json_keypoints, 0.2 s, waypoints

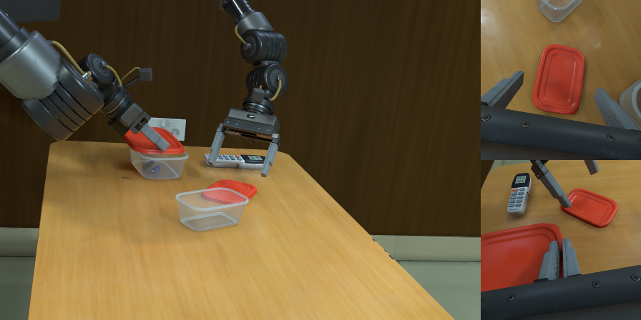R 341 244 86, 63 43 -65, 61 -79 6, 8. L 503 288 58, -6 -61 -79, -99 11 0, 110. Camera 825 -1073 474, -22 94 -28, 96 26 11
{"right": {"points": [266.1, 191.6, 164.1, 332.8, 254.5, 85.4, 349.6, 232.7, 87.1]}, "left": {"points": [510.6, 361.1, 152.3, 438.3, 294.8, 57.4, 567.6, 281.0, 57.7]}}

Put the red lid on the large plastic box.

{"right": {"points": [276.0, 200.9, 151.2, 344.1, 262.8, 73.1, 360.0, 242.2, 75.0]}, "left": {"points": [510.7, 361.1, 152.2, 438.4, 294.7, 57.4, 567.7, 281.0, 57.6]}}
